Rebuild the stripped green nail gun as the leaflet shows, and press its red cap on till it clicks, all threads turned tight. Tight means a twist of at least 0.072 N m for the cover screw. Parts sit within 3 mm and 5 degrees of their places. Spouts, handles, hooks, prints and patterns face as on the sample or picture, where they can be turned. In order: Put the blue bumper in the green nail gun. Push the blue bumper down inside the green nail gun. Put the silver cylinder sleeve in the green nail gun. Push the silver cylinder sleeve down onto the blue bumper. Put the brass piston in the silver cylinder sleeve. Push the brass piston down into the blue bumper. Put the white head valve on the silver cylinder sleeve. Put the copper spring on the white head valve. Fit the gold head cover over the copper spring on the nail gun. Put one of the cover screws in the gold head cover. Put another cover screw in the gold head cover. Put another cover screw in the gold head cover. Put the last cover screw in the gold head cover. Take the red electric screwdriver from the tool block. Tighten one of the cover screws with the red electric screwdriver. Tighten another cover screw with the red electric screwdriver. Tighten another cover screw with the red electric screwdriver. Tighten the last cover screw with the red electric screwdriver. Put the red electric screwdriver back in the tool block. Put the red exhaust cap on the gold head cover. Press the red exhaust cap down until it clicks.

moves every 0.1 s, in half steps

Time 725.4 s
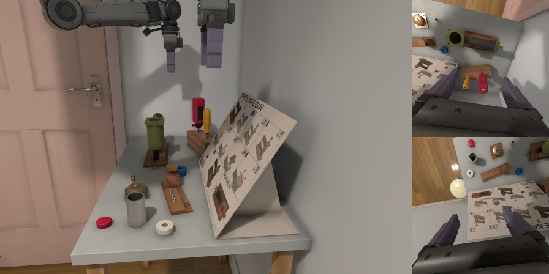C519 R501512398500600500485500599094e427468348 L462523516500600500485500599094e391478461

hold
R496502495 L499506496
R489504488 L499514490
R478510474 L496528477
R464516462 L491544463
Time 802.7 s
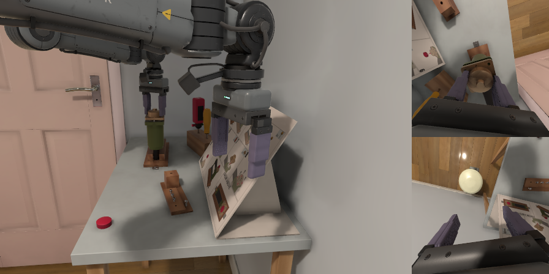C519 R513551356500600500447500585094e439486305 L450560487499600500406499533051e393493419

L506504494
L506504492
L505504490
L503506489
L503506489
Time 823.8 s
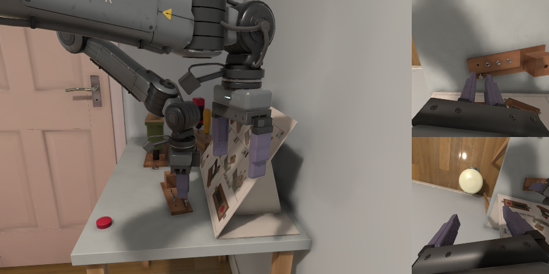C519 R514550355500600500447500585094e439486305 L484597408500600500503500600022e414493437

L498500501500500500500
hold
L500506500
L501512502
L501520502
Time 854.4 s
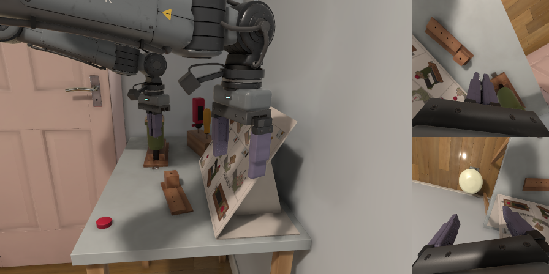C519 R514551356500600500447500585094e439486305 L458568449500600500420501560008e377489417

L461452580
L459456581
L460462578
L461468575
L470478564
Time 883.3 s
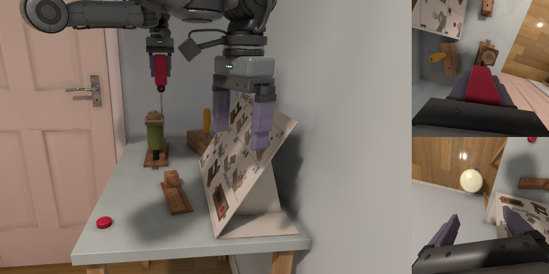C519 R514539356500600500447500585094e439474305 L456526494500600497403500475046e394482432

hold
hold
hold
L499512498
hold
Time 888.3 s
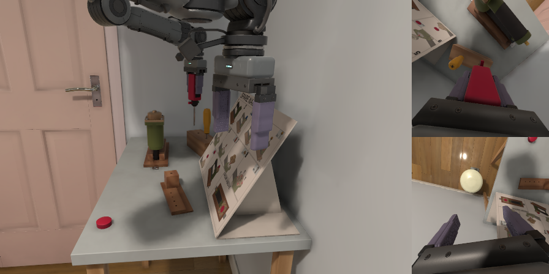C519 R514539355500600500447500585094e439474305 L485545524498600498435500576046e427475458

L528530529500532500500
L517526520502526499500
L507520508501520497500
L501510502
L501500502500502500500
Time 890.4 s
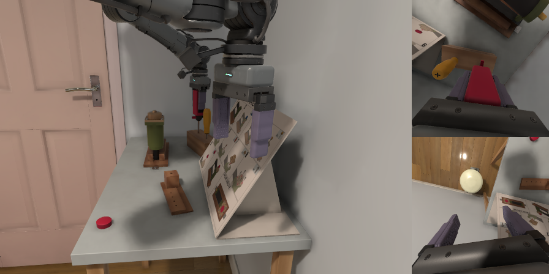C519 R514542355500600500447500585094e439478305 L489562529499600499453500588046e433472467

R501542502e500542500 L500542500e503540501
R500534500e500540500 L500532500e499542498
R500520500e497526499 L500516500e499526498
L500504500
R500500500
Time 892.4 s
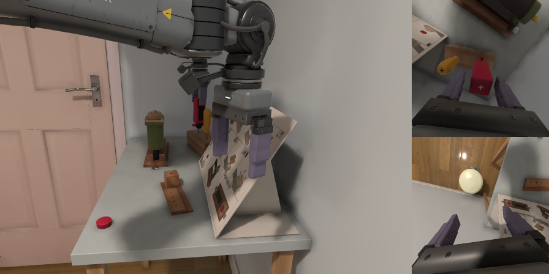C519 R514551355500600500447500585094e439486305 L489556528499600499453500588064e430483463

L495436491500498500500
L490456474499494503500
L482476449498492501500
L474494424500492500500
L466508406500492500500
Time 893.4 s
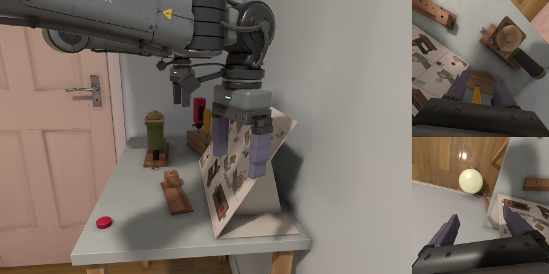C519 R514551355500600500447500585094e439486305 L474552487499600499442500581054e406494432

L462532403500492500500
L462532403500492500500
L465534404500492500500
L465534404500492500500
L465534404497492499500
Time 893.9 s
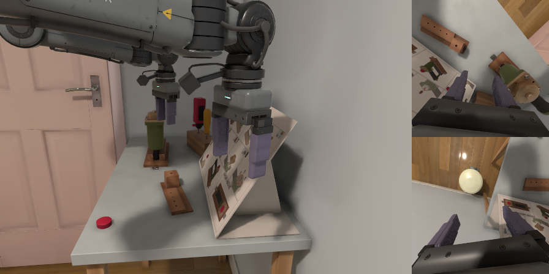C519 R514551355500600500447500585094e439486305 L464561460499600500436499577054e386491422

L465536404497492499500
L465538404500492500500
L466538406500492500500
L466538406500492500500
L465540404500494500500
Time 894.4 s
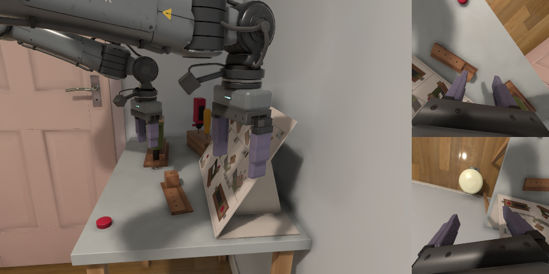C519 R514551355500600500447500585094e439486305 L455571436499600500430500572054e371487422

L464540407500494500500
L466542406500492500500
L468542407499492498500
L468544407499492498500
L466546408500492500500
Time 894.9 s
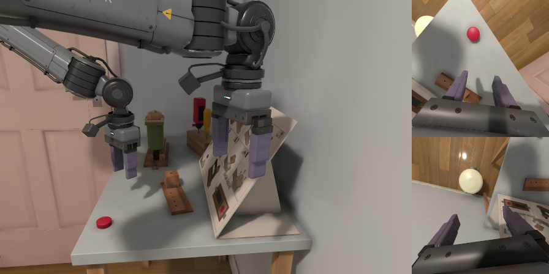C519 R514551356500600500447500585094e439486305 L444584407500600500425500566054e368485420

L466548408500492500500
L469548417500492500500
L474548426500492500500
L483542449498494501500
L492532475498496501500
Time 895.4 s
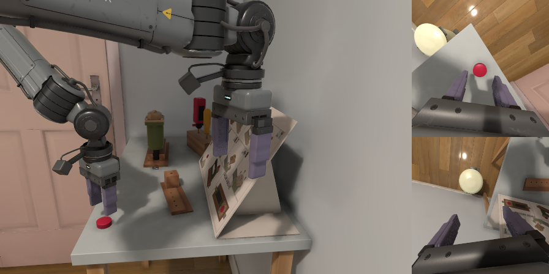C519 R514551355500600500447500585094e439486305 L438596388500600500421500561054e373485410

L496518495
L497506499500498500500
L499502498
hold
hold
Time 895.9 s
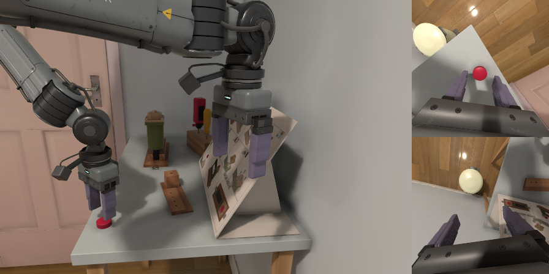C519 R514551355500600500447500585094e439486305 L437599387499600500420500559054e374485409

L501504502
L500510500
L502520499
L502532499
L502532499501500497500
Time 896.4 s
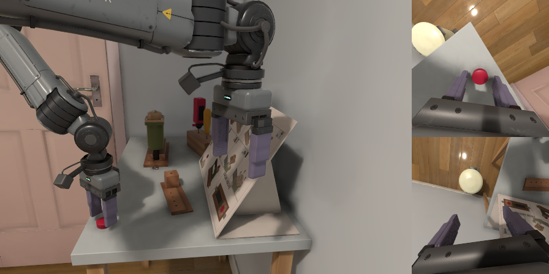C519 R514551355500600500447500585094e439486305 L437605388500600500420500559054e377486408

L501522497
L500512500500500500500
hold
hold
L498500501500500500472
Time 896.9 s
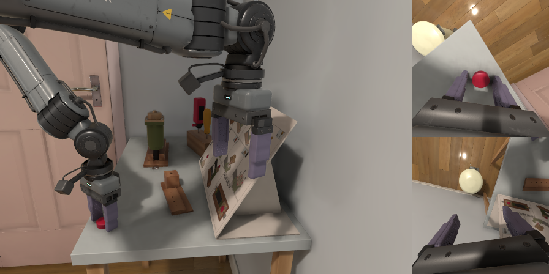C519 R514551355500600500447500585094e439486305 L437607387500600500420500559054e380487408

L498500501
hold
hold
hold
hold
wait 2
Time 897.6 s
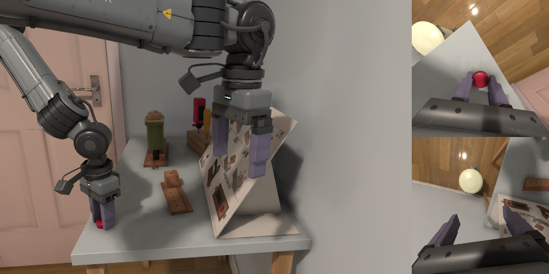C519 R514551355500600500447500585094e439486305 L437607387500600500420500559035e380487408

L502490499
L501476502
L501464516
L503454537
L508444558
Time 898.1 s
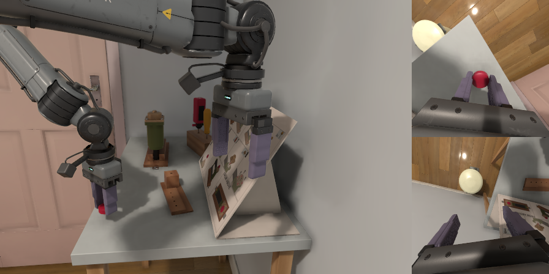C519 R514551355500600500447500585094e439486305 L438599391500600500420500560035e374485410

L509442573
L509444581
L512444584
L513446586
L511448587
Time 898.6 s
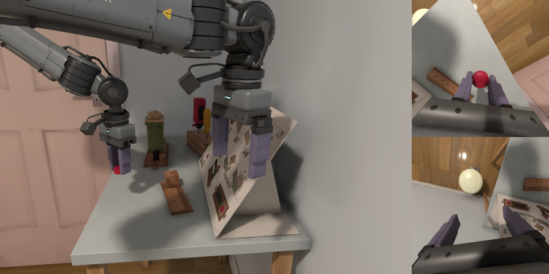C519 R514551355500600500447500585094e439486305 L441581416500600500420500560035e364483418

L511450587
L511452587
L512452589
L512452589
L512454589
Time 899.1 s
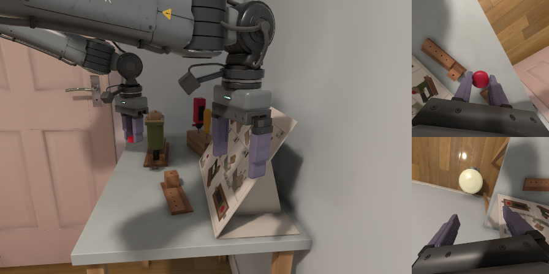C519 R514551355500600500447500585094e439486305 L444567441500600500420500560035e362481416

L514456588
L512456591
L512458591
L512460591
L513462592
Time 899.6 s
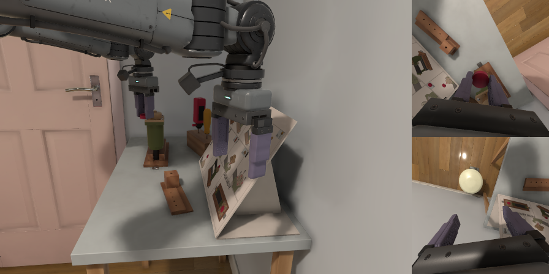C519 R514551355500600500447500585094e439486305 L448556466500600500420501560035e377486409

L511464593
L512470589
L509484573
L507498554
L503510530
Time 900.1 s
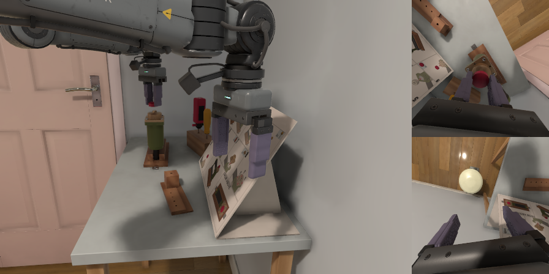C519 R514551356500600500447500585094e439486305 L450551486500600500420500559035e393492415

L502514512
L499510503
L501504502
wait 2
L499500498
L499504498
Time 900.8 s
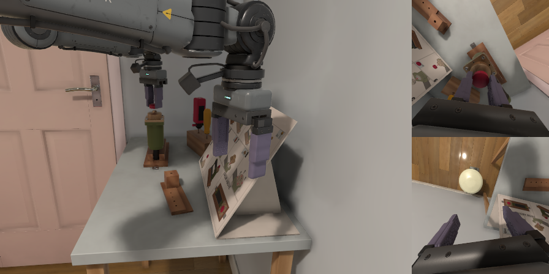C519 R514551355500600500447500585094e439486305 L450553487500600500420500559035e393492416

L499508498
L500508500
L500508500
L500508500
L500510500
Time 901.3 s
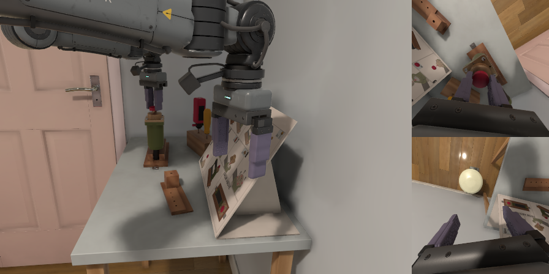C519 R514551356500600500447500585094e439486305 L450555486500600500420500559035e393492416

L500510500
L500508500
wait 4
L500500500500500500515
hold
hold
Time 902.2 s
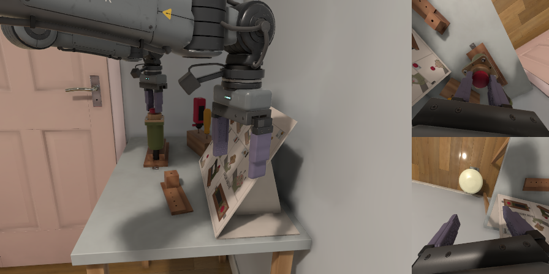C519 R514551355500600500447500585094e439486305 L450557486500600500420500559035e393492416

hold
hold
hold
L500498500
L500492500
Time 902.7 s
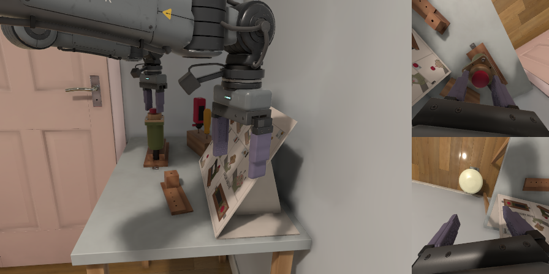C519 R514551355500600500447500585094e439486305 L450557486500600500420500559050e393492416

L500484500
L500480500
L500482500
L500490500
L500496500
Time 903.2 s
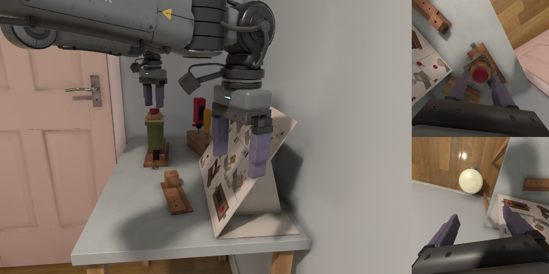C519 R514551355500600500447500585094e439486305 L450552486500600500420500559050e393492416

hold
L500500500500500500464
hold
hold
hold
hold
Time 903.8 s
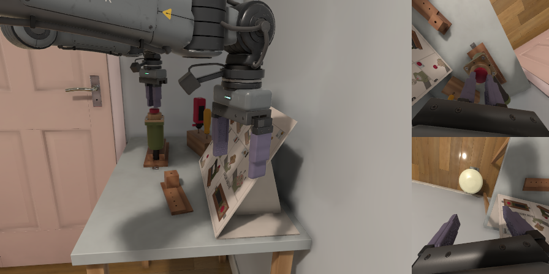C519 R514551355500600500447500585094e439486305 L450552486500600500420500559016e393492416

hold
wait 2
L500504500
L500508500
L499512498
L499514498
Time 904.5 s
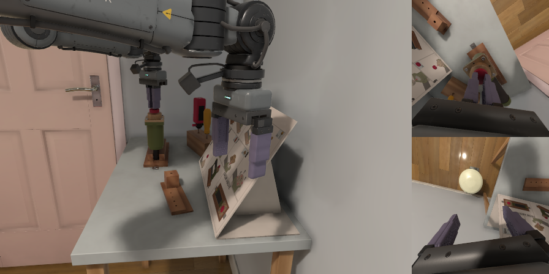C519 R514551355500600500447500585094e439486305 L450554486500600500420500559014e393492416

L497516499
L497520499
L497526497
L497530497
L497534497
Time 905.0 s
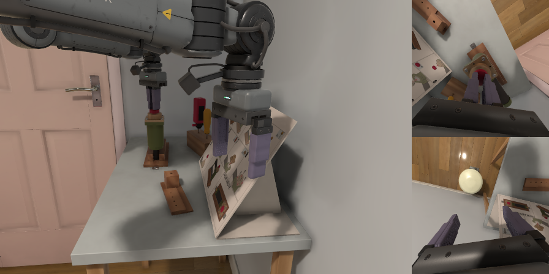C519 R514551356500600500447500585094e439485305 L450555486500600500420500560014e393492416

hold
hold
L497510499
L499486498500500500540
L503464489500500500540
L505450475500500500540
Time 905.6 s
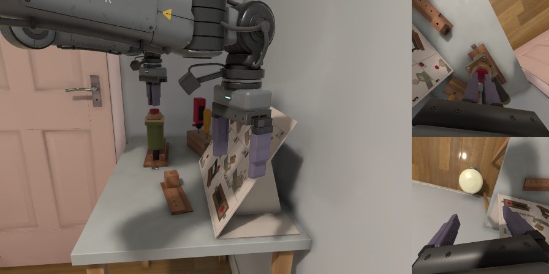C519 R514550356500600500447500585094e439486305 L451549484500600500420500559014e393492416

L506450454500500500540
L508452439500500500540
L508460441500500500540
L507470449500500500540
L505480465500500500539
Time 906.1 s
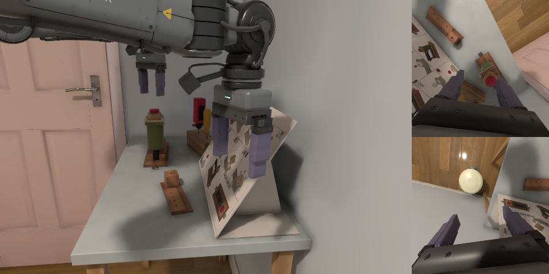C519 R514550355500600500447500585094e439486305 L452539471500600500420500559069e383489412

L503490478
L503496489
hold
hold
hold
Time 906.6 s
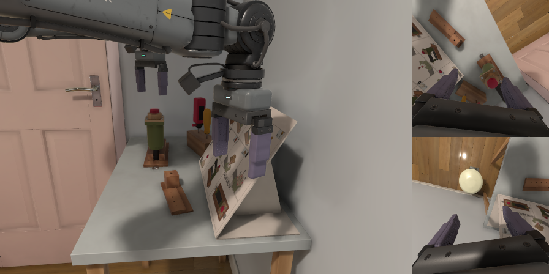C519 R514550355500600500447500585094e439486305 L453537468500600500420500559094e381489412

hold
hold
hold
hold
hold
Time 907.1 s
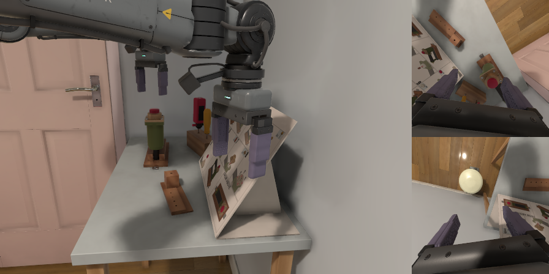C519 R514550355500600500447500585094e439486305 L453537468500600500420500559094e381489412

done
